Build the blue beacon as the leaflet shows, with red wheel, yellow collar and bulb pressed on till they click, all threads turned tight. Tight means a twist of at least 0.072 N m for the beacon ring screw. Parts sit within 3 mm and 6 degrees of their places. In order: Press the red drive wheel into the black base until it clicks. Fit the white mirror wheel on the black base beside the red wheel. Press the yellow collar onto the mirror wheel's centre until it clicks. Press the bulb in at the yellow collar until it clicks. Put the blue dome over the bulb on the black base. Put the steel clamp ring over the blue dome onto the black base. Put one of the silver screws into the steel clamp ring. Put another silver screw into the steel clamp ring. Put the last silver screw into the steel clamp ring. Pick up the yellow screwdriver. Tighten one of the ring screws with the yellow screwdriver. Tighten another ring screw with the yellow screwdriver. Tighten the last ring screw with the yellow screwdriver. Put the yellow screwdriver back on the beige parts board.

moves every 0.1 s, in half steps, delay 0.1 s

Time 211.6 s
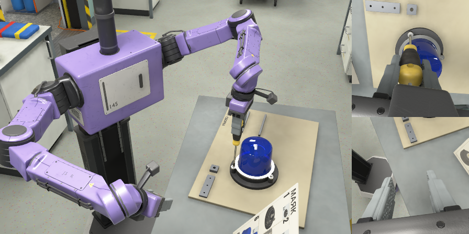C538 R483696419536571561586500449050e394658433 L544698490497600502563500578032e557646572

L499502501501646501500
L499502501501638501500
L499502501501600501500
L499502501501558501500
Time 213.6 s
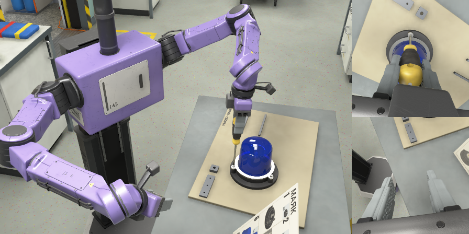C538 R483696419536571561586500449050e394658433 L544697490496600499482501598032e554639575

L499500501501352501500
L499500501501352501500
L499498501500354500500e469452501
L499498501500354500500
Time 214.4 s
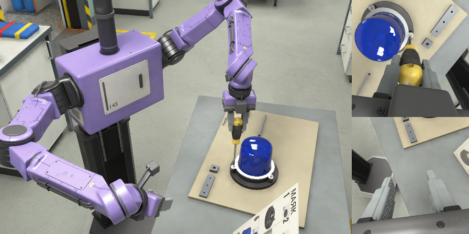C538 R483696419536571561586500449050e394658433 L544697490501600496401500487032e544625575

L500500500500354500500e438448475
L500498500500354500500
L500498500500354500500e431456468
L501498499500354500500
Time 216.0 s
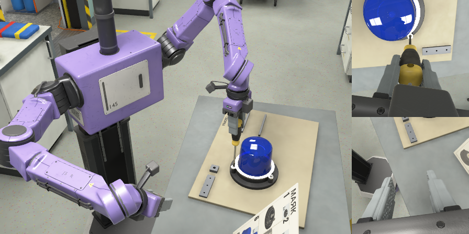C538 R483696419536571561586500449050e394658433 L543698490504600497431501427032e533615571

L503504503501654501500e568564522
L503504503500654500500
L503504503500652500500
L504504502500652500500e548562508
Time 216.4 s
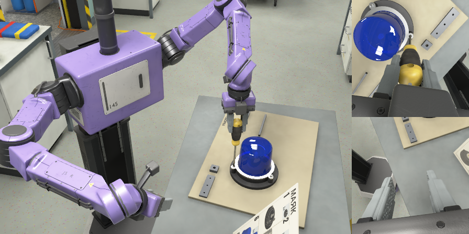C538 R483696419536571561586500449050e394658433 L543698490501600496400501502032e544625574

L504504502501652501500
L503504500500654500500
L503504500500654500500e534556496
L503504500500654500500
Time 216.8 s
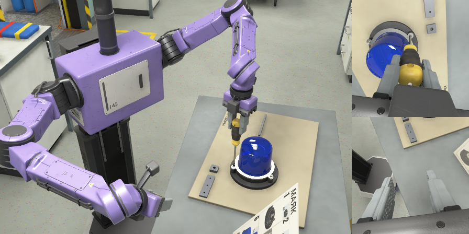C538 R483696419536571561586500449050e394658433 L544698490498600497434501575032e551633575

L503504500500654500500
L503504500500654503500e523550490
L503504500500652503500
L503504500501652501500
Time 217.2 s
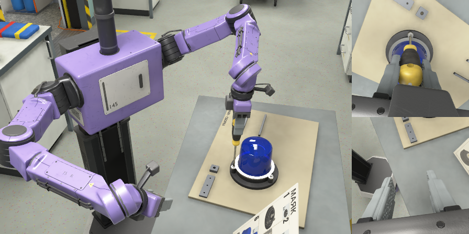C538 R483696419536571561586500449050e394658433 L544698490497600500511500599032e555640574

L500502500500654500500e516544485
L500502500500654500500
L500502500500654500500
L500502500501642501500e512542489
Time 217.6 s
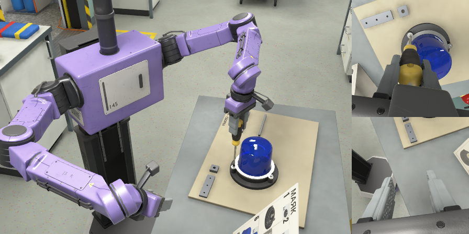C538 R483696419536571561586500449050e394658433 L544698490498600503581499559032e557647571

L501498501500592503500
L501492501500526503500
L501490501500454503500
L500490503500404500500
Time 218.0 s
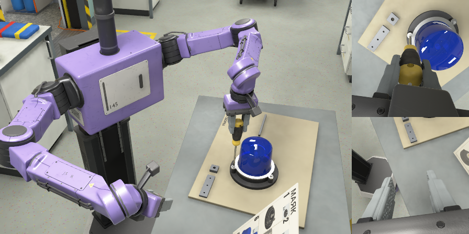C538 R483696419536571561586500449050e394658433 L544698490499600504598500518032e558652570

L500494503500372500500e490464509
L501498501500360500500
L501500501500356500500
L501500501500354500500e486464515
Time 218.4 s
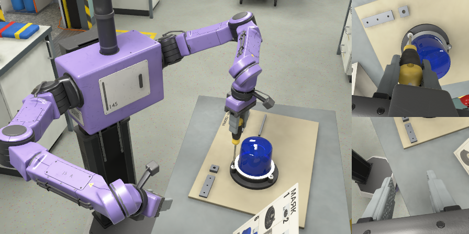C538 R483696419536571561586500449050e394658433 L544697490497600502566500575032e557646572

L500498503500354500500
L499498501500352500500
L499498501501354501500e481460512
L499498501501354501500
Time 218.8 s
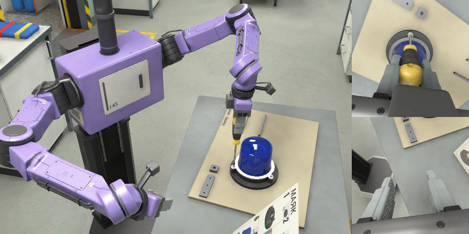C538 R483696419536571561586500449050e394658433 L544697490496600499481501598032e554638575

L499498501501354501500
L499498501500352500500e473454506
L499500501500352500500
L499500501500352500500
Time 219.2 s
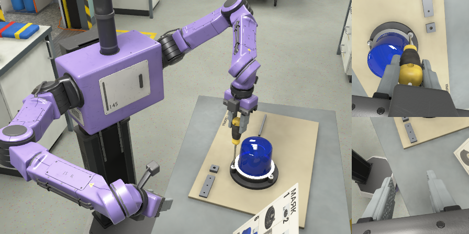C538 R483696419536571561586500449050e394658433 L544697490498600496416500554032e549631576

L499500501500354500500e458448492
L499498499500354500500
L499498499500354500500
L499498499500352500500e442446480
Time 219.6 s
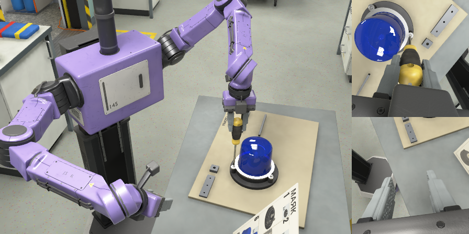C538 R483696419536571561586500449050e394658433 L544697490501600496401500487032e544625575

L500498500500352500500
L500498500500352500500
L500498500500354500500e430454466
L500498497500354500500
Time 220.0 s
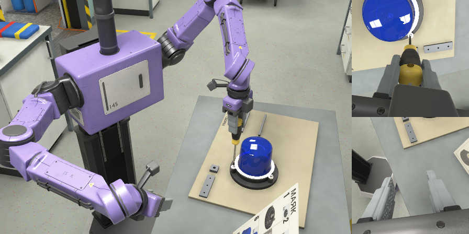C538 R483696419536571561586500449050e394658433 L543697490504600498441501419032e534616571

L500500497500354500500e430466461
L501500499500360500500
L501506499500398500500
L500510500500442500500
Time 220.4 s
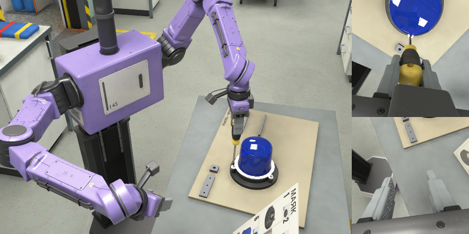C538 R483696419536571561586500449050e394658433 L543697490504600501516501401032e523610565

hold
hold
hold
hold
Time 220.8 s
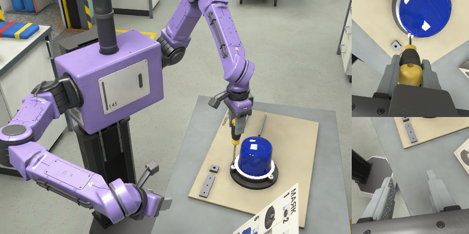C538 R483696419536571561586500449050e394658433 L543697490504600502533500405032e519609562

L501510501500548500500
L501510501500594500500e554520527
L501510501500632500500e574530538
L503510503501648501500e583540541
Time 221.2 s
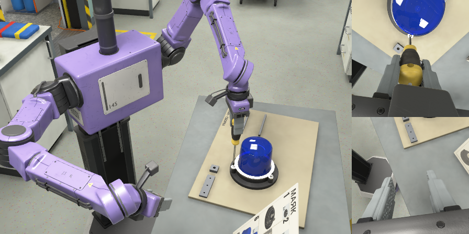C538 R483696419536571561586500449050e394658433 L543697490505600500497500400032e524610565

L503510503501652501500e584548540
L503510503501654501500e582554537
L503510503501654501500e578558533
L503510503501654501500e574560528
